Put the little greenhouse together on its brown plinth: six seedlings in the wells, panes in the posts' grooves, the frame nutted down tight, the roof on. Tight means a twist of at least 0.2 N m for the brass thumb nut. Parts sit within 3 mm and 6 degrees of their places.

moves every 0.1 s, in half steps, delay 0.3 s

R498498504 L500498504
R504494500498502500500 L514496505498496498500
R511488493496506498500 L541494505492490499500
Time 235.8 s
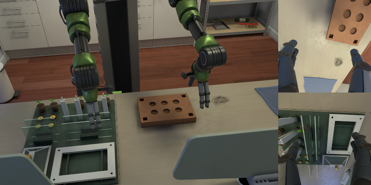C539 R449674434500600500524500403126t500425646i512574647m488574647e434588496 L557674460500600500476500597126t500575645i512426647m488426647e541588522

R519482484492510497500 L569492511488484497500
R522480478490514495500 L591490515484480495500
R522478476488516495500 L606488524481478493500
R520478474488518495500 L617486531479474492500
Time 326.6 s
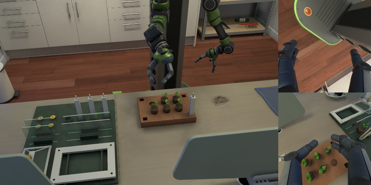C539 R510668479470558424407500537032t500475645i512524646m488524646e527647612 L618770660469594513414466537126t500575645i512426647m488426647e613648663

R385508499500548500500
R384508495500546500500
R383508491500546500500
R382508487500546500500
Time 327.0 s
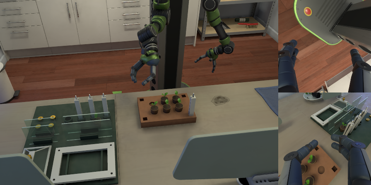C539 R490670481450557435421500561032t500475645i512524646m488524646e527648609 L618770660469594513414466537126t500575645i512426647m488426647e613648663

R380508481500546500500
R377508478500546500500
R377508474500546502500
R376508470500546502500
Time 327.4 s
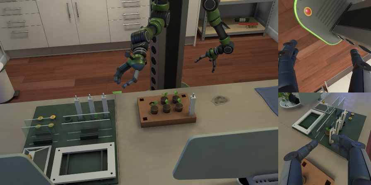C539 R469672479435558451440500580032t500475645i512524646m488524646e524648600 L618770660469594513414466537126t500575645i512426647m488426647e613648663

R375508468500544500500
R378506470500542500500
R386506472498536500500
R402504476498530500500
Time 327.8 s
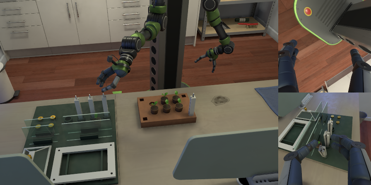C539 R448673475424558470463500593032t500475645i512524646m488524646e517646585 L618770660469594513414466537126t500575645i512426647m488426647e613648663

R421502480500524500500
R448500488500516500500
R474498494
hold
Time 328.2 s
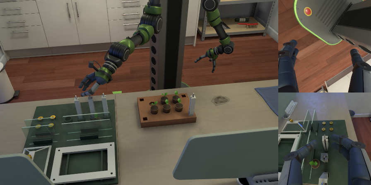C539 R428675471420558486483500599032t500475645i512524646m488524646e509642571 L618770660469594514414466537126t500575645i512426647m488426647e613648663

hold
hold
hold
hold
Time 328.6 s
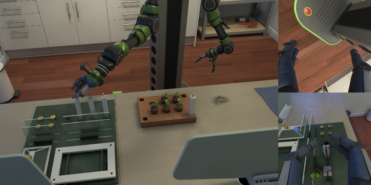C539 R423675469419558490488500599032t500475645i512524646m488524646e507640569 L618770660469594514414466537126t500575645i512426647m488426647e613648663

hold
R503498503
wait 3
R501518504
R501538504
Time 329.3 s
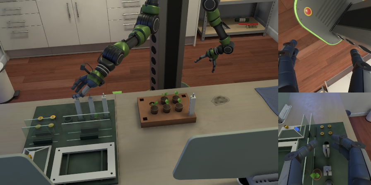C539 R424675469419558490488500599032t500475645i512524646m488524646e507640569 L618770660469594514414466537126t500575645i512426647m488426647e613648663

R501556504500502500500
R500560502
R502554501
R502544501
R500526502
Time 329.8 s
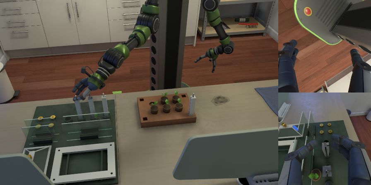C539 R424682470419558491489500599032t500475645i512524646m488524646e507640568 L618770660469594514414466537126t500575645i512426647m488426647e613648663

hold
hold
R501498504
hold
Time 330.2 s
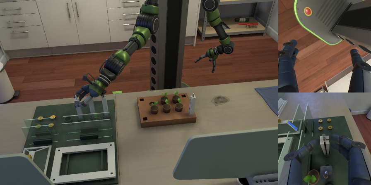C539 R424689469419558491489500599032t500475645i512524646m488524646e506639567 L618770660469594514414466537126t500575645i512426647m488426647e613648663

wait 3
R501496504
hold
hold
R500496502
hold
hold
Rt500507500i500492500m500493500
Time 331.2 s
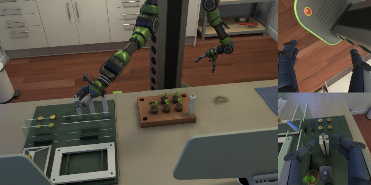C539 R424689470419558491489500599032t500475645i512524646m488524646e507639567 L618770660469594514414466537126t500575645i512426647m488426647e613648663

Rt500501500i500499500m500499500
Rt500507498i500495499m500495499
Rt500504500i500496500m500496500
Rm500496501
Rm500497501
Ri500497501m500496501
